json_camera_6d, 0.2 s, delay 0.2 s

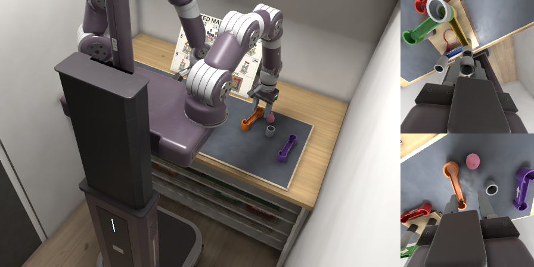R 251 -95 1528, -6 70 71, 78 48 -40, 48. L -13 -128 1369, -7 69 72, 41 67 -61, 33. Base. Camera 1111, 6 -70 -72
{"right": {"position": [0.251, -0.095, 1.528], "rotation": [0.627, -0.526, 0.575, 0.777, 0.483, -0.405], "gripper": 0.048}, "left": {"position": [-0.013, -0.128, 1.369], "rotation": [0.909, -0.253, 0.331, 0.412, 0.675, -0.613], "gripper": 0.033}, "base": [0.000, 0.000, 0.000]}

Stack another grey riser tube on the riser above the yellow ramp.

{"right": {"position": [0.251, -0.095, 1.528], "rotation": [0.627, -0.525, 0.576, 0.777, 0.483, -0.404], "gripper": 0.048}, "left": {"position": [-0.014, -0.107, 1.394], "rotation": [0.909, -0.256, 0.328, 0.412, 0.675, -0.613], "gripper": 0.023}, "base": [0.000, 0.000, 0.000]}
